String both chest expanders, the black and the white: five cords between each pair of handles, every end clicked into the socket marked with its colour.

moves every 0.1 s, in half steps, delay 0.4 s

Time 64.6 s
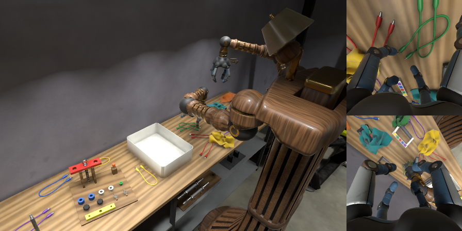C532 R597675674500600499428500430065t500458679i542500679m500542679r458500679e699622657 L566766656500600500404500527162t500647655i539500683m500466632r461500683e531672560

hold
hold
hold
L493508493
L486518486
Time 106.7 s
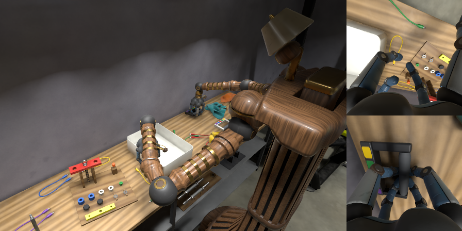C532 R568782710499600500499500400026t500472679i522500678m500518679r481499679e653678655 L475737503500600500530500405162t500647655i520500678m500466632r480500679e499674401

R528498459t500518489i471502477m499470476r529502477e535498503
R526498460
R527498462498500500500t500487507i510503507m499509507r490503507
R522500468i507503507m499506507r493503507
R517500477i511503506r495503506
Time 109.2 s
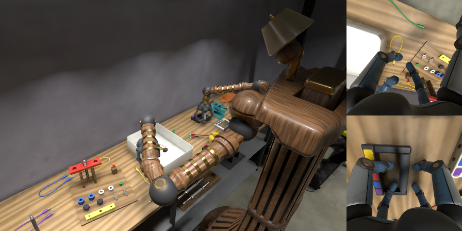C532 R581782691499600500499500400083t500446678i546500678m500548678r459499678e675679656 L475737503500600500530500405162t500647655i520500678m500466632r480500679e499674401

Rt500505499i493500499m500493498r508500498
Rt500514495i481500494m500480493r520500493
Rt500522491i471500487m500470487r530500487
Rt500498501i504500502m500506502r493500502
Ri515499506m499516506r483501506
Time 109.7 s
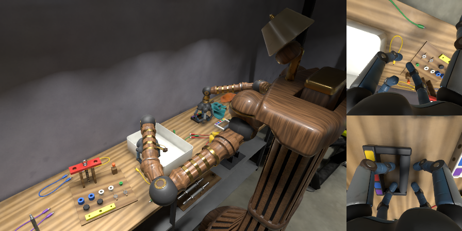C532 R581782691499600500499500400071t500454679i545500678m500544679r457500679e675679656 L475737503500600500530500405162t500647655i520500678m500466632r480500679e499674402

Rt500486505i520498507m497521507r479503506
Rt500490504i511499503m499509503r489501503
Rt500494502i507500502m500501500
Rt500496502i505500502
R502504500
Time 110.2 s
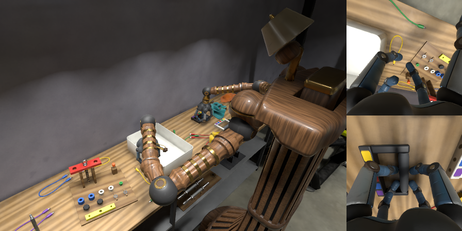C532 R581782691499600499499499400053t500463676i535501677m501536677r464499677e675680656 L475737503500600500530500405162t500647655i520500678m500466632r480500679e499674401

R502492500
R502478502i503500501r499501500
R492452513t500502499i499500499r502500499
R480434527500498500500t500504498i497500499r503500499e471462512
R462448546i497500499e443468508
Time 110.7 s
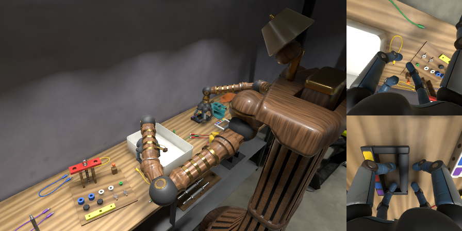C532 R581781691499600500499500400069t500455680i545500679m500543679r455500679e675679656 L475737503500600500530500405162t500647655i520500678m500466632r480500679e499674402

R450476558500498500500e415484502
R457492549500498500500i498500500e423494497
R472496532502498500500
R490498514
hold
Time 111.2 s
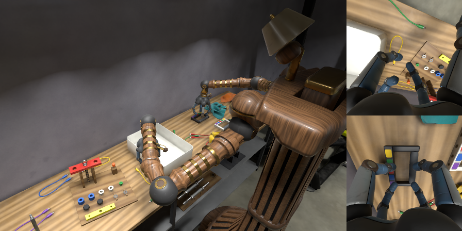C532 R574770699499600499500499400067t500457679i544500679m500543679r456500679e670673658 L475736503500600500530500405162t500647655i520500678m500466632r480500679e499674401

hold
hold
R502500502
hold
hold
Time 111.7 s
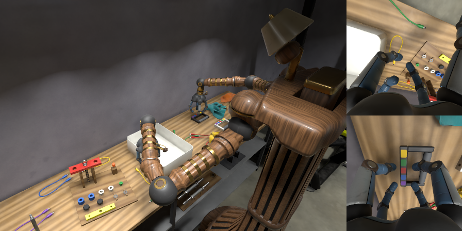C532 R569769705500600500501500400067t500457679i543500679m500543679r456500679e658672658 L475737503500600500530500405162t500647655i520500678m500466632r480500679e499674401

hold
hold
R502508500
R500520500500502500500
R500532498
R500538500500502500500
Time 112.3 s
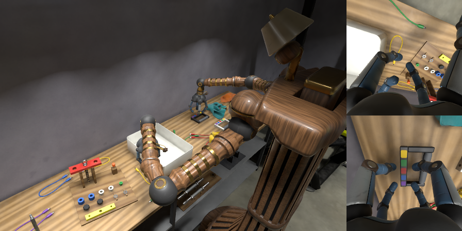C532 R569769705500600500501500400067t500457679i543500679m500543679r456500679e659672658 L475737503500600500530500405162t500647655i520500678m500466632r480500679e499674401

R500536500
R502530498
R502522500
R502518500
hold
